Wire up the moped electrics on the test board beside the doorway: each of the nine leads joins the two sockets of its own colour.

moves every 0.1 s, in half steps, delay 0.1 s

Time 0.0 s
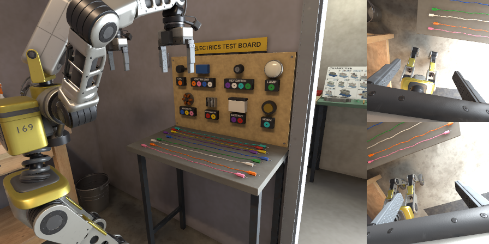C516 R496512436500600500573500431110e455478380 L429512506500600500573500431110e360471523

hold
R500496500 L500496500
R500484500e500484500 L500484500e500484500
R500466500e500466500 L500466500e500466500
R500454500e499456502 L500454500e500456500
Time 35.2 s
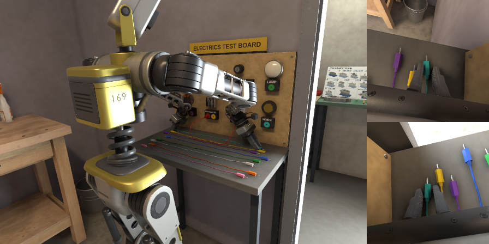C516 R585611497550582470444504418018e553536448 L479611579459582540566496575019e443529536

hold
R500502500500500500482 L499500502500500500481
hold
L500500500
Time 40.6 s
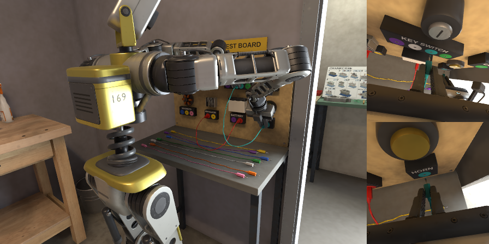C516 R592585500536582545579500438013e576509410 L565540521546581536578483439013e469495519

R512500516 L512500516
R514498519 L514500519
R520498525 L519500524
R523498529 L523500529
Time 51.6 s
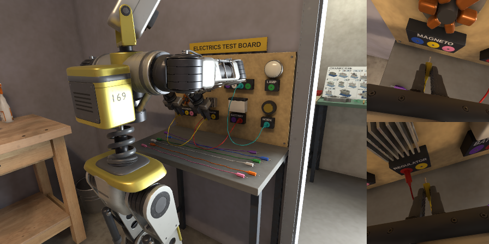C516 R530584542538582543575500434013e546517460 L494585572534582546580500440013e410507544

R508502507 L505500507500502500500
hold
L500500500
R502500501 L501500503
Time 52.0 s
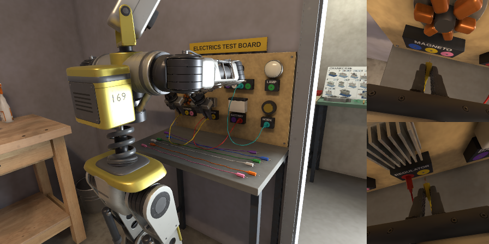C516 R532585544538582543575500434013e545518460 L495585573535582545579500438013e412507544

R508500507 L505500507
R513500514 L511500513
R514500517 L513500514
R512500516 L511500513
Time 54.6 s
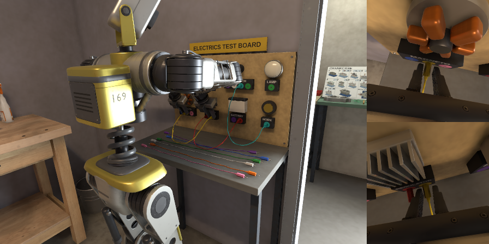C516 R537585549538582543575500434021e543519462 L499585579535582545579500439021e417507544

R472484464499506502500 L472480464500490500500
R463480447498512503500 L461476451500484500500
R457484433495518504500 L451478440500478500500
R453490416492524507500 L438488431498470499500
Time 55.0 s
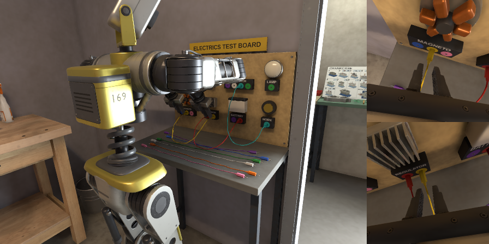C516 R530581540538583540571501430021e546516460 L493581570531582548584499446021e411505544

R453496403492530507500 L429500426497464501500
R457502396492534507500 L425512429497462501500
R466510392492536507500 L428522437499462502500e491508500
R480516388490538506500 L434530445499460502500e503514502
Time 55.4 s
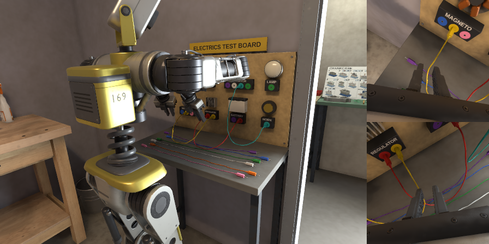C516 R520581519542587527554500416021e549514458 L477581555518583553595498470021e404506543

R501524391492538502500 L445534455499460502500
R530536402494540499500 L453542469499462502500
R551548412494540499500 L463546484499462502500
R568550423497538498500 L471548498499462502500
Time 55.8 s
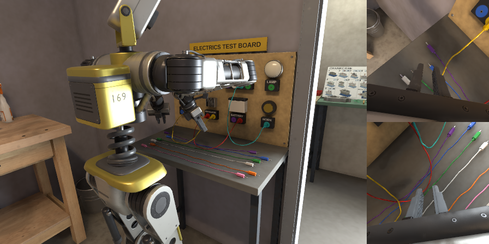C516 R523587497546588510528496404021e554518453 L466589546501583556600499499021e406511544

R575550432497538496500 L479546509500462500500
R579550441498538495500 L486544517500462500500
R583548450499538493500 L493540526499462502503
R591546459499538493500 L502534533499462502500
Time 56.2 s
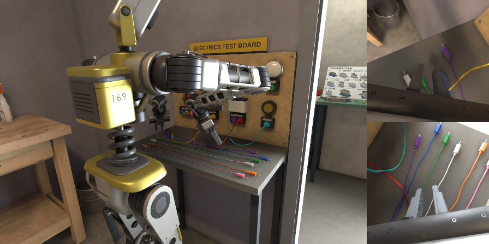C516 R539598483549587495499495400021e562523443 L461599549485583553596500528021e411518544

R595538473499538493500 L511526538502462501500
R596524496499536493500 L518518542502462501500
R593510518501536494500 L520508546500464500500
R584500531504534493500 L523502545500464500500
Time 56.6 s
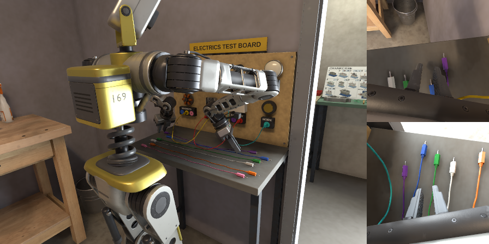C516 R560605479551584481471495404021e566526435 L464604557469583547584501554024e419523543

R570498535504530493500 L523498540502462501500
R554496535504524493500 L520498534502462501500
R536496525503518495500 L514498524503470499500
R516498513 L508498511501484498500
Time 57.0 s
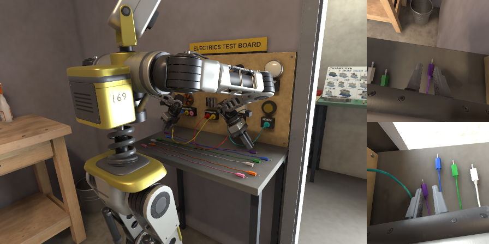C516 R574604486549582472451500413021e564527438 L469604566457582537566501575024e428525542

hold
R500500500500500500500
hold
hold
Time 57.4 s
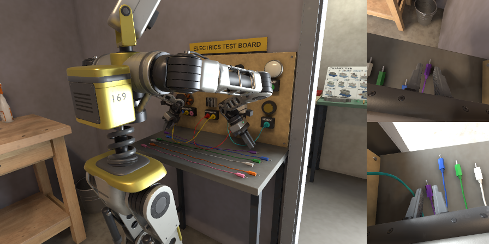C516 R575604487549582471449500414021e563527440 L469604566456582535563500578024e430526541

hold
R501516498501494498500 L501516503502512501500
R502530497501488498500 L502530505502520501500
R502532497 L503532504502516501500
R503522499 L501524503500506500500
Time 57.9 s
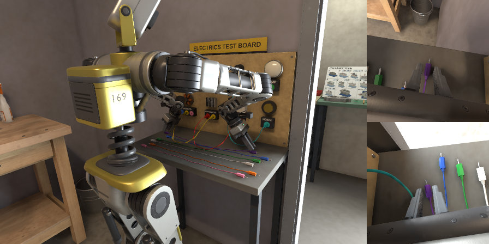C516 R575607487551582473453501412021e563529439 L469607567458582539568500573024e430527541

R500514500 L499514502
R500506500 L500508500
hold
hold
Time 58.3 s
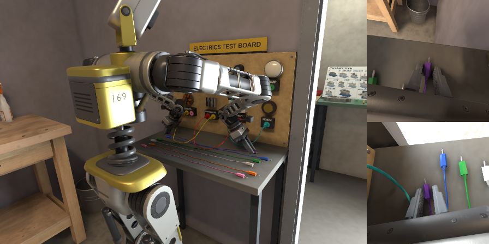C516 R576611486551582474454501411021e562531439 L470611567459582540570500571024e430529541

R500500500500500500479 L500500500500500500476
hold
hold
hold
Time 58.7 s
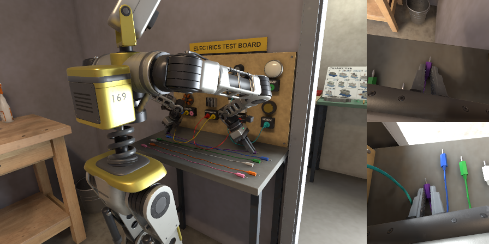C516 R576611486551582474454501411013e562531439 L470611567459582541570500571013e430529541

hold
hold
hold
R493488496500494500500 L498484492500506500500
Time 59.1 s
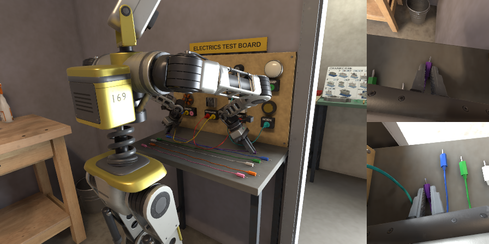C516 R576611486551582474454501411013e562531439 L470611567459582541570500571013e430529541

R487474490501488498500 L494468483497512501500
R480462482502484497500 L486458467497516501500
R473460474504480497500 L479456452497520501500
R468460464504476497500 L471460440496524500500
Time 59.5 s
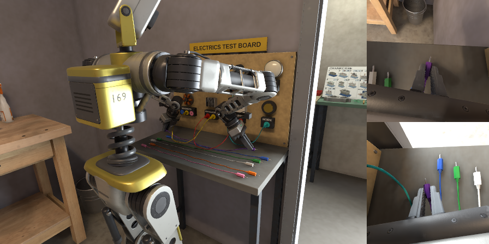C516 R572605484555581480463503407013e565527436 L467604562463582543577501564013e426525542

R463460456505474496500 L467466431495526502500
R458464452505474496500 L466472426494526503500
R457468451504472497500 L465474423494528503500e467482502
R453470453505470498500 L471474424492530502500e474482501
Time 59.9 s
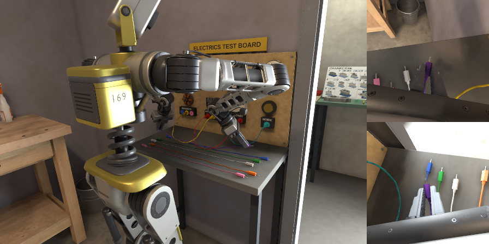C516 R564597474559580495482507402013e571521427 L460597547472584546588504547013e416520544

R451470457505470498500 L478472424494530503500e487484502
R447472468507470499500 L495470426495530502500
R445474483507470499500 L513464432496532500500
R446476502509470500500 L535456442496532500500
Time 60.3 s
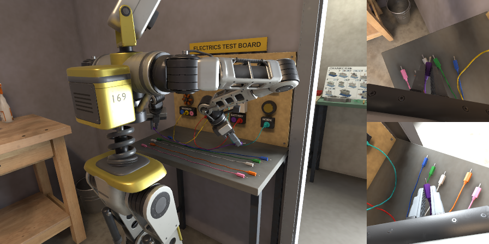C516 R553590466559580513505512401013e574518420 L457590531482586548597506525013e413516544

R450478520511468501500 L553448454497532501500
R453482535511468504500 L572442465498530499500
R455482548511468504500 L582438472499530497500
R461482558511468504500 L588438483499530497500
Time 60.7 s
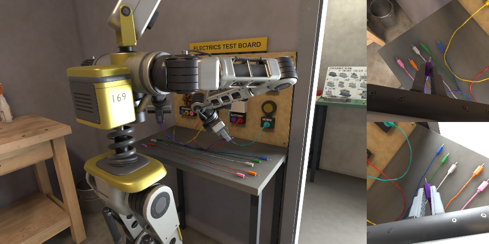C516 R542585471553579533528520406013e573516422 L470578521494587550600506502013e423512544

R464484565513468505500 L591438489501530498500
R469488568512470507500 L593440493500530496500
R477492570511470509500 L594440495500530496500
R487494573511470509500 L596442501500530496500
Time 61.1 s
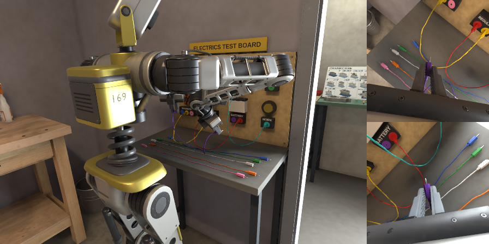C516 R535582485540577550547530417013e572514426 L490565519507586550598504479013e435504542

R497498574510472508500 L598444502501528494500
R511502575508476507500 L597446506503526495500
R521504573508478507500 L596448508503526495500
R532506573506480506500 L598450509503524495500
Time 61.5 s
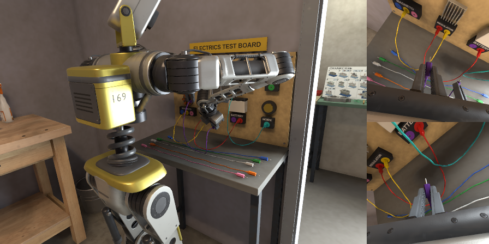C516 R535582502525575562561538430013e572512425 L511553519520586548591501459013e443497538

R541506571503482506500e501486503 L601454513503522495500
R545506564502484505500e497482510 L600460517502518497500e523492488
R548508557501486503500e495484513 L596466521504516497500e546490471
R551508549501488503500e494488515 L586476530505514498500e527492481
